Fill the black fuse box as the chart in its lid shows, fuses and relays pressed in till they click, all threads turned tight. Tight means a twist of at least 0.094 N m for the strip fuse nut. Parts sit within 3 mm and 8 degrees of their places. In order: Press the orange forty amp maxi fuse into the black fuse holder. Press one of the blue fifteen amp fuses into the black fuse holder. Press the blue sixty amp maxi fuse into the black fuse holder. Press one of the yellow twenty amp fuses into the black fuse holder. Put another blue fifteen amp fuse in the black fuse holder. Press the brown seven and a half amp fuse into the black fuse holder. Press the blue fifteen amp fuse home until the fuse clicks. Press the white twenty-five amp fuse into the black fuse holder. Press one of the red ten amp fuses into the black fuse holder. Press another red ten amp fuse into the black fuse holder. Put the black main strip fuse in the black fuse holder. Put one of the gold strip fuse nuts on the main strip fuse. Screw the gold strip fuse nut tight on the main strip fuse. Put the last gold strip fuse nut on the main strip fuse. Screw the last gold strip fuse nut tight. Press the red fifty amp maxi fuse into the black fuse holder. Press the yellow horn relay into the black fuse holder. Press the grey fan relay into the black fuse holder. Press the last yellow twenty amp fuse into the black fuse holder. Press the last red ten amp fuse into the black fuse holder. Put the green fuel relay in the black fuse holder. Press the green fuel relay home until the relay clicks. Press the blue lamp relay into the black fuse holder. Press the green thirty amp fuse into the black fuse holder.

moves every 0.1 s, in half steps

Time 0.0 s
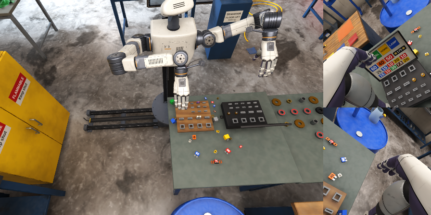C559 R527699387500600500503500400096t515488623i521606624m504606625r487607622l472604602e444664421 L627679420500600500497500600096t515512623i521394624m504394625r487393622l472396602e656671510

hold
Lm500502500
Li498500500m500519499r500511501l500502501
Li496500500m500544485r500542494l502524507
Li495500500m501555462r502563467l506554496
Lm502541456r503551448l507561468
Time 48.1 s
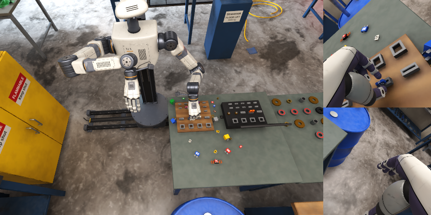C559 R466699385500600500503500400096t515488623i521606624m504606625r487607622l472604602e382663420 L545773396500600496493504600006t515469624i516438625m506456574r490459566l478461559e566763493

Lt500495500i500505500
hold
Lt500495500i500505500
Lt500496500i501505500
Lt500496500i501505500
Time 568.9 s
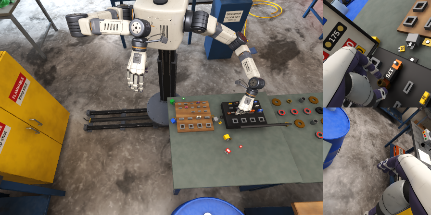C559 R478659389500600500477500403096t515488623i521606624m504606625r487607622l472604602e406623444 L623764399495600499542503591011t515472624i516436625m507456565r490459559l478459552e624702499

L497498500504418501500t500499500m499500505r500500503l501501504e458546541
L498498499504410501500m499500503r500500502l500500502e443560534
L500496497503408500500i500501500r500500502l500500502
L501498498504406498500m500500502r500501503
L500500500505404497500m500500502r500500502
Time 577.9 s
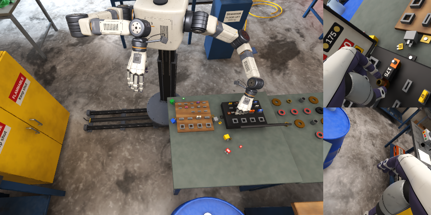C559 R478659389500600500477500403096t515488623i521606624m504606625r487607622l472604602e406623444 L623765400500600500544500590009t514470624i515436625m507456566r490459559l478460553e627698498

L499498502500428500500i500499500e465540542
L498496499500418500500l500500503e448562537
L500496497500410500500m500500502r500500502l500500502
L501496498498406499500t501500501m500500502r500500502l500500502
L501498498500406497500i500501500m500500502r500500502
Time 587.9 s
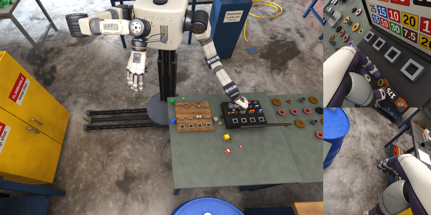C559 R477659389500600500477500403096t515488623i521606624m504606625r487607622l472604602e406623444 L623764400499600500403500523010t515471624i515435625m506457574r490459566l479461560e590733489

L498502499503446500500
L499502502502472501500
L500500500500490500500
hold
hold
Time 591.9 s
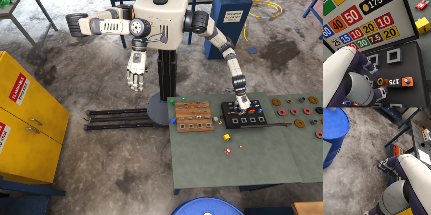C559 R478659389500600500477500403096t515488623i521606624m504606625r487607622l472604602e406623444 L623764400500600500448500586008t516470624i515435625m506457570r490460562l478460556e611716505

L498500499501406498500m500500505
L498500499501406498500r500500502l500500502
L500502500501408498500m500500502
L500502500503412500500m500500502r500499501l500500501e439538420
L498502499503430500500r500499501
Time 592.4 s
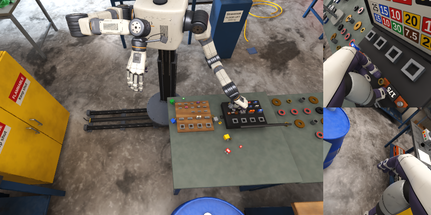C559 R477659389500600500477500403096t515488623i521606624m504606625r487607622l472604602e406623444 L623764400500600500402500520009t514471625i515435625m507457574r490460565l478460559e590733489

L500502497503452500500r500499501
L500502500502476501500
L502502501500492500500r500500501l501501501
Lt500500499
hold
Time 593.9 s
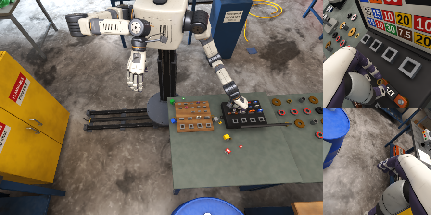C559 R477659389500600500477500403096t515488623i521606624m504606625r487607622l472604602e406623444 L623764399500600500407500538003t515467625i515439626m507457574r490460566l479461560e592732491

L503508500502506501500i500501500
L502508501502524501500t500494500e525484523
L502510501500548500500t500496498i501506498
L502510501500570500500t500491496i502513496m500500498r500499498l500500498
L503510503500584500500t500485494i503520493m500500497r500500497l500500497
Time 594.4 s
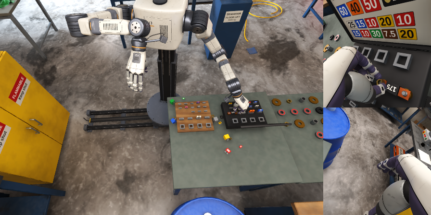C559 R477659389500600500477500403096t515488623i521606624m504606625r487607622l472604602e406623444 L623764399500600501429500571000t517464624i516440626m507457573r490460565l479461559e600726498

L503508503500590500500t499484494i503521492m500500497
L502508501500594500500m500500497r500500497l501500497
L503508503500594500500m500500497r500500497
L505508504500592500500i503517494m500500497l501499498
L507508504500586500500t497485495m500500497r500500497l500500498
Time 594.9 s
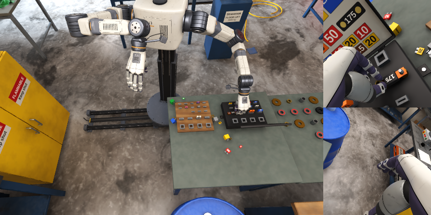C559 R477659389500600500477500403096t515488623i521606624m504606625r487607622l472604602e406623444 L622764400501600501506499600000t518462624i516444625m507456569r491460561l479460555e623702504

L509506502500580500500e548432462
L508506499500568500500m500500497r500500497l500500498
L508504499499556502500
L507504498499540502500t496485494i503517493m500500497r499499498l500499498
L504506498500520500500i503517493
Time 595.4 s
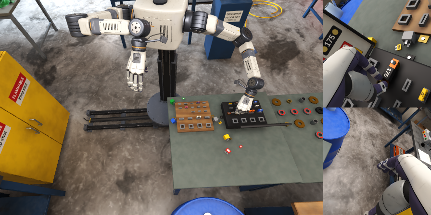C559 R477659389500600500477500403096t515488623i521606624m504606625r487607622l472604602e406623444 L623764400500600499554500584000t521462624i516443626m507456565r490460557l479460552e630693496

Lt496493498i501508497m500500499l500499500
Lt498500500i500499500m500500501r501501501l500501501
L503506500500498500500t499502500i500498500l500501501
L504506498502496501500t498504500i499496500
L503504500502482501500t496507500i499493500m500500502r500500502l500500502
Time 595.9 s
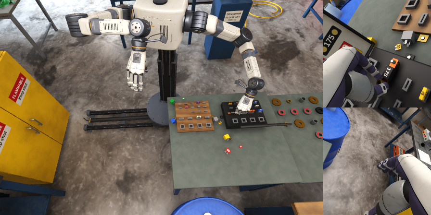C559 R477659389500600500477500403096t515488623i521606624m504606625r487607622l472604602e406623444 L623765399500600500552500585002t521465624i516440625m507456565r491461558l478461553e630693496

L503502500500462500500t494508500i499492500m500500505r499500503
L500500500500442500500t494507500i499493500l500500504e489512532
L499496502500430500500t497502500i500498500m499499504r499499505e460558542
L497494500500420500500t499499500i500501500m499500502r500499504l500500503e435590540
L500496500501412498500i500502500m500500502r500499503
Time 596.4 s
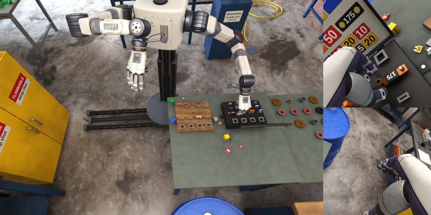C559 R478659389500600500477500403096t515488623i521606624m504606625r487607622l472604602e406623444 L623764400500600501495499600011t515471624i515434626m506456571r490460564l478461557e622703505

L503498497500408497500i500502500m500500502r500500502l501500502
L503500497500408497500m500500502
L500500497500406500500m500500502
L498500499500408500500l500500501
L497500500501408498500
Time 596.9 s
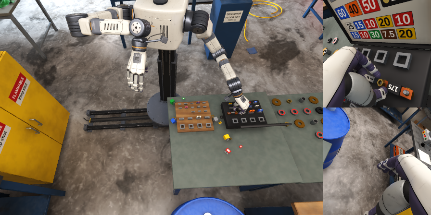C559 R478659389500600500477500403096t515488623i521606624m504606625r487607622l472604602e406623444 L623764400500600500422500562010t515471624i515435626m507456574r490460566l479461559e600726499

L500500500501408498500
L500502500503414500500
L498502499503432500500
L498502499503452500500
hold
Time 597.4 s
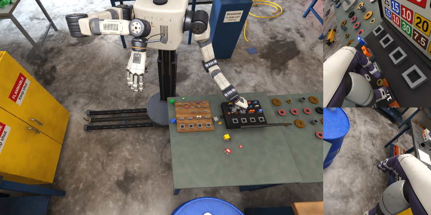C559 R477659389500600500477500403096t515488623i521606624m504606625r487607622l472604602e406623444 L623764399500600500400500505010t515471624i515436626m507456574r490460566l479461560e584735482

hold
L500502503500500500500
hold
hold
L501502498500512500500
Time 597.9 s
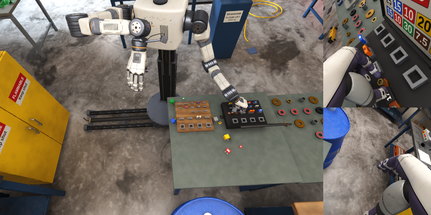C559 R477659389500600500477500403096t515488623i521606624m504606625r487607622l472604602e406623444 L623764400500600500400500505009t515470624i515436626m507456574r490460566l479461560e584735481

L501504498500524500500
L502506501500528500500
L500508503500524500500t499496501i500506500
L500508503500516500500
Li501506500
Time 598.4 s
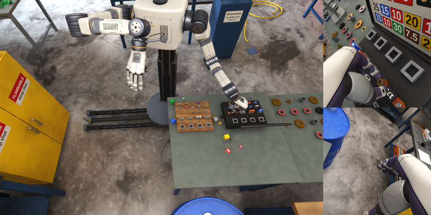C559 R477659389500600500477500403096t515488623i521606624m504606625r487607622l472604602e406623444 L623764400500600499403500525004t517468625i515440626m507456574r490460566l479461560e587734487

Lt498494500
L503510500503506500500t498493499i500501499e511496509
L502510501503528500500t499492499i500501499e527488527
L502510501501552498500t499497499i500504499e542478550
L503510503500576500500t500492497i502511497m500500499l500500499e559462567
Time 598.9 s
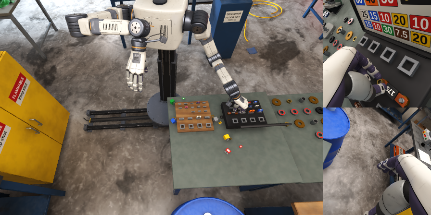C559 R477659389500600500477500403096t515488623i521606624m504606625r487607622l472604602e406623444 L623764399500600500413500549001t517464625i515439626m506456574r490460566l479461560e592731492

L503510503500592500500t499486495i503518494m500500497r500500497l500500497e576444571
L503510503500598500500t499482493i504521492l501500497e588428563
L503510503500598500500t497483494m500500497r500500497e595412545
L505510504500598500500i503518493m500500497r500500497l501499498e599398525
L506508502500596500500m500500497l501499498e595390501
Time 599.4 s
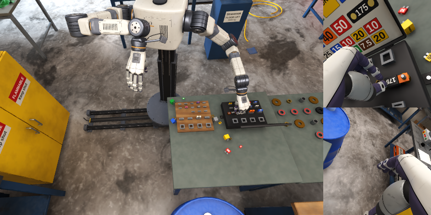C559 R477659389500600500477500403096t515488623i521606624m504606625r487607622l472604602e406623444 L622764399500600500484500599000t520460624i518443625m507456569r490460561l479460556e616711505

L509508502500588500500m500500497r500500497l500500498e578402479
L512508502500584500500m500500497r500500497l500500498e555424465
L510508501500576500500t496488495m500500497l500500498e531458463
L509506502500564500500
L509506505500546500500t493494497m500500497r500499498l500499498
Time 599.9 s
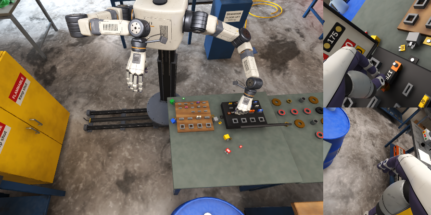C559 R477659388500600500477500403096t515488623i521606624m504606625r487607622l472604602e406623444 L622764399500600499549501587000t525448619i517445625m507456565r490460558l479460553e628695498

L508506506500526500500
Lt492500500i501514495r500499499
Lt491508502i500505497m500500502r500500503l501501502
L508506506503498500500t490518505i499495500m500501508r500501504l501502506
L508506506503496500500t490522505i499491500m500501506r500501508l500501504
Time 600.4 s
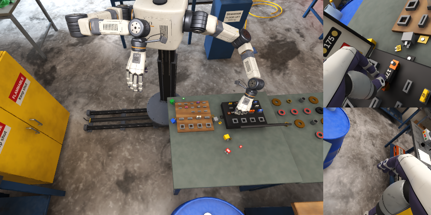C559 R477659389500600500477500403096t515488623i521606624m504606625r487607622l472604602e406623444 L622764399499600499554501584000t524451619i516442625m507457568r490460560l479461555e628696496

L507504504501486498500t489525506i499492501l500501503
L509504502501466498500t487525505m500500502l500500502
L506502499500446500500t489518502e490510531
L501500498500430500500t498503500m500500502l500500502e471538541
L497496500500418500500t502496500m499500502l500500502e452562538
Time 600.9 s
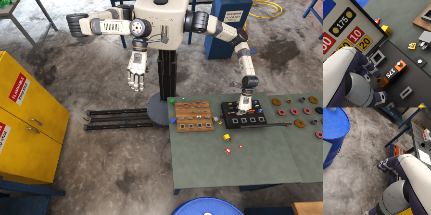C559 R478659389500600500477500403096t515488623i521606624m504606625r487607622l472604602e406623444 L623765400500600500512500599015t512477625i515435626m507457572r490460566l479461558e626698503

L497494500500412500500t504493500m499500502
L500496500498408499500i500501500m500500502
L501498498498408499500
L503500497500406500500m500499501
L500502497503408500500
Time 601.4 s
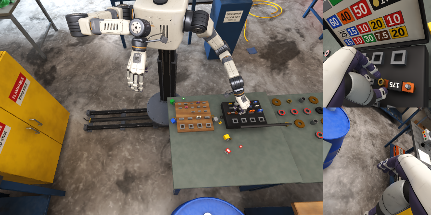C559 R478659389500600500477500403096t515488623i521606624m504606625r487607622l472604602e406623444 L624764400499600499434500575010t515471625i515436626m506457574r490460566l479461560e605721503

L498502499503408500500
L498500499501408498500
L497500500501414498500
L498500499503430500500e455524432
L498502496503452500500
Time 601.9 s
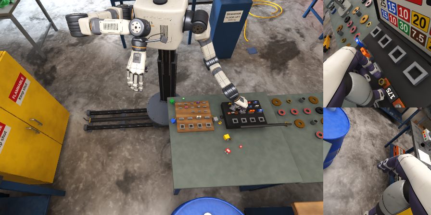C559 R477659389500600500477500403096t515488623i521606624m504606625r487607622l472604602e406623444 L623764400500600500401500511011t510472624i515436626m506456574r490460566l479461560e587734485

L499502494500476500500t506498500
Lt509498500
Lt511498500
L499502494502500501500t512498500
Lt513498500
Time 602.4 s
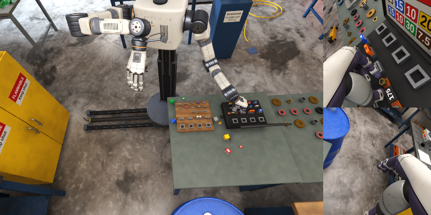C559 R478658389500600500477500403096t515488623i521606624m504606625r487607622l472604602e406623444 L623764401500600500400500504010t509471624i515436626m506456574r490460566l479461560e585735482

hold
L499502492500498500500t514497500
L498506490500494500500t515497500
L497508487499490502500t509493500i500506500
Lt506494500
L499504486499500502500t506494500i501506500
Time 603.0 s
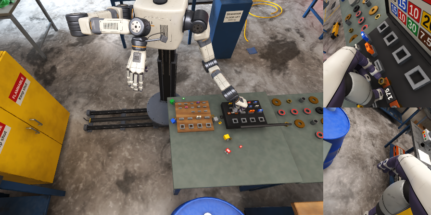C559 R477658390500600500477500403096t515488623i521606624m504606625r487607622l472604602e406623444 L623764401500600500400500499007t508470624i515439626m506456574r490460566l479461560e584735480

L499504489t507493500i500502499
L499504492500510500500
L499504494500530500500t509492500i500501499
L499502494502554501500t509492500
L499502494502576501500t508492500i500501500e556474567
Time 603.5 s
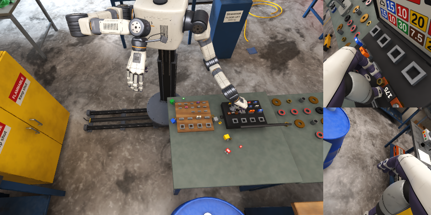C559 R477659389500600500477500403096t515488623i521606624m504606625r487607622l472604602e406623444 L623765400500600501402500520003t508466625i515439626m506456574r490460566l479461560e588734485

L501504496499590502500t507491500
L501504496499596502500t506494499i501503499
L501506498500598500500t505488496i502509497m500500498r500499499l500500499e587434564
L501506498500596500500t504482493i503515495m500500497r500500497l501500497
L501504498499598502500t502479492i502516494m500500497
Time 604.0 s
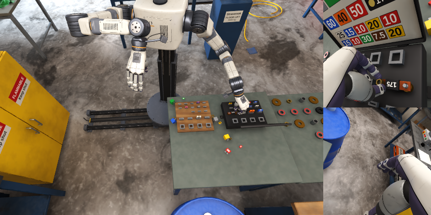C559 R477659389500600500477500403096t515488623i521606624m504606625r487607622l472604602e406623444 L623765400501600501449499586000t514464625i516441625m506456573r490460564l479461558e608719503

L500504497500598503500m500500497r500500497l501499497
L500504497500594503500t501480493m500500497r500500497l501500498
L501502498500590500500m500500497l500500498e570408469
L503502497499584502500m500500497r500500497l500500498
L501502496499570502500
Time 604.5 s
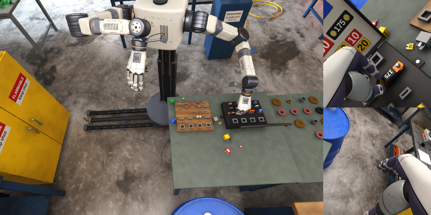C559 R477659389500600500477500403096t515488623i521606624m504606625r487607622l472604602e406623444 L623765400501600501530499595000t512464625i516442625m506456568r491460560l479460555e628695500

L501502496499556502500m500500497r500499497l500499498
L501502496499534502500
L501502496499514502500t501484494i502511496m500500498
Lt500494498i501504499m500500501r500500501
Lt500501500i500499500r500501501l500501501
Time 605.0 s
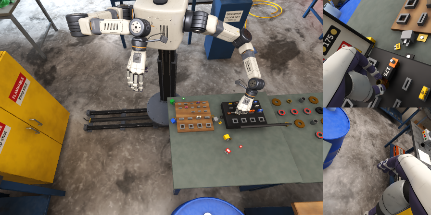C559 R478659389500600500477500403096t515488623i521606624m504606625r487607622l472604602e406623444 L623765400500600500554500584001t513465625i516442625m506456566r491459558l479459553e629695496

L500502497500500500500t499503500i499497500
L500502497500496500500t499504500i499495500
L500500497500476500500t500506499i499491500m500501503r500500503l500500502
L500500500500454500500t502504499i499490501m500501505r500500504
L499498502500438500500t502502500i500496501m500501505r500501503e479526537
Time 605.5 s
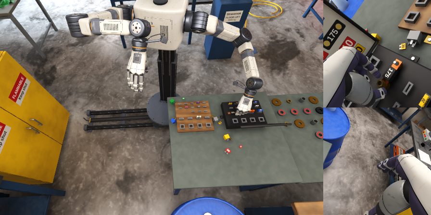C559 R478659389500600500477500403096t515488623i521606624m504606625r487607622l472604602e406623444 L623765399500600501539499592011t513472625i515434625m506456570r491460561l478460555e629694498

L499496502500424500500t502499500i500501501r499500502l500500502e458556541
L500496500500414500500i500503500m500500502r499500502
L501498498500410500500m500500502r500500502
L503498497500408500500r500500502l500500502
L500500497501406498500
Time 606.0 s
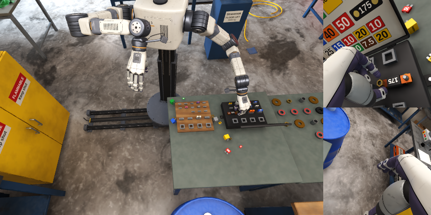C559 R478659389500600500477500403096t515488623i521606624m504606625r487607622l472604602e406623444 L623764399499600500463499593009t515471625i515435625m507457574r490461564l478460557e614713505

L498500499501406498500r500499501
L500500500501406498500r500499501l501500501
L500500500501408498500
L500502500501408498500
L498502499503422500500l500501501
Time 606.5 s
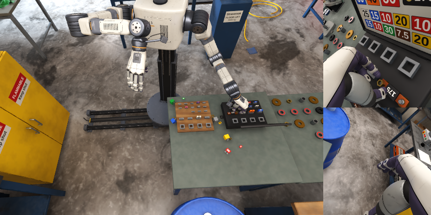C559 R477659389500600500477500403096t515488623i521606624m504606625r487607622l472604602e406623444 L623764399499600499406500533010t515471625i515435625m507457574r490460566l479460559e592731490

L498502499503440500500
L500502500503464500500
hold
hold
L502502501500500500500
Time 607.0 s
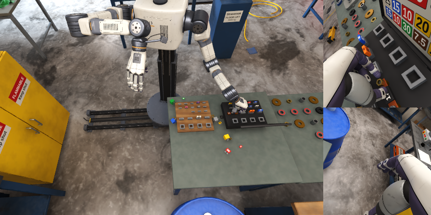C559 R478659389500600500477500403096t515488623i521606624m504606625r487607622l472604602e406623444 L623764399499600500400499505009t515471625i515435625m507457574r490460566l479461560e586734481

hold
hold
L500504500501508498500
L502506501501514498500
L502508501500516500500t499500500
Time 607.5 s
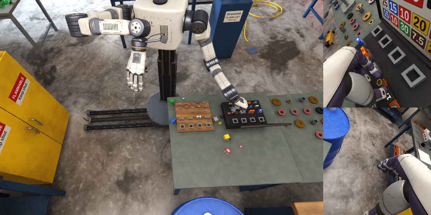C559 R477659389500600500477500403096t515488623i521606624m504606625r487607622l472604602e406623444 L623764399500600500401500511009t516470624i515435625m507457574r490460566l479461560e587734483

L502510504500514500500t499495500i500504500e516496518
L502510504500510500500
L502510501503506500500t499496500i500505500
L503510500503504500500t498495500i500505500
L503510500500506500500t498495500i500501500
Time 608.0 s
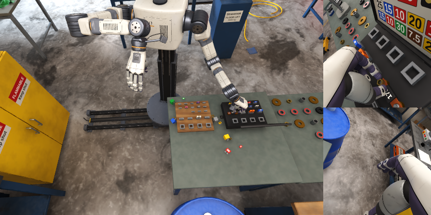C559 R477659389500600500477500403096t515488623i521606624m504606625r487607622l472604602e406623444 L623764399500600500402500518003t516467625i515440626m507457574r490460566l479461560e589733485

L502510501500528500500t499494500
L502512501501554498500t499493499
L503512503501578498500t499496499i501505499
L505512504503594500500t499491496i502512496m500500498r500500498l500499498
L505512504503602500500t498486494i503518493m500500497r500500497l501500497e591424568
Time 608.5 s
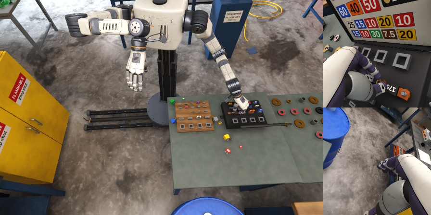C559 R477659389500600500477500403096t515488623i521606624m504606625r487607622l472604602e406623444 L622764399500600501431500572000t519461624i516441625m507457573r490460565l479461559e600726498

L506510502500606500500t497485494i503518493m500500497l501499497e603404554
L505508504499600502500m500500497r500500497l501499497
L506508505500596500500t495487495m500500497r500500497
L506508502500590500500t494488495m500500497l500500498
L507508501500582500500m500500497r500500497l500500498e558416468
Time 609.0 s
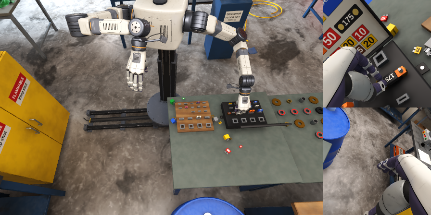C559 R477659389500600500477500403096t515488623i521606624m504606625r487607622l472604602e406623444 L622764400500600501511499599000t520459623i516443625m507456568r490460560l479460555e625699503

L508508499500574500500e532452462
L508506499500566500500m500500497r500499497l500499498
L508506499499554502500
L507506498499532502500t493487495m500500497l500499498
L504506498500512500500t493491497i502511496
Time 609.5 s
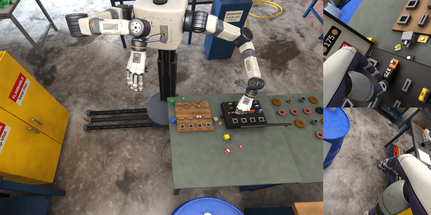C559 R477659389500600500477500403096t515488623i521606624m504606625r487607622l472604602e406623444 L623764400500600500554500584000t522460623i516443624m507456564r490459557l478459552e630693496

Lt497497499i500503499m500500501l500500501
Lt499501500i500498500r500500501
L506506499500498500500t499503500i500496500
L504506498500492500500t498504500i499495500
L503504500500472500500
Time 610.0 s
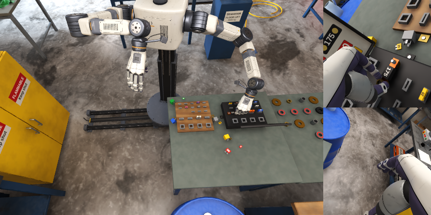C559 R478659389500600500477500403096t515488623i521606624m504606625r487607622l472604602e406623444 L623765399500600500550500587001t523464623i516440624m507456566r490459558l478459553e630693496

L502502501500452500500t498502500
L499498502500436500500e478530539
L498496499500428500500e447578545
L498496499500418500500i500501500e429598535
L501496498498412499500
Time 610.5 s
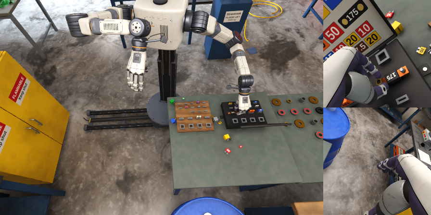C559 R478659389500600500477500403096t515488623i521606624m504606625r487607622l472604602e406623444 L623765400499600500488499599003t521465623i515438625m507456566r490459558l478459553e621705505

L503498497500408497500t499502500m500500501r500501501l500501501
L501500498501406498500m500500502
L500500497501406498500r500500501
L498500499501408498500i500499500r500500501
L498500499501408498500t500500501m500500501r500500502l501500501
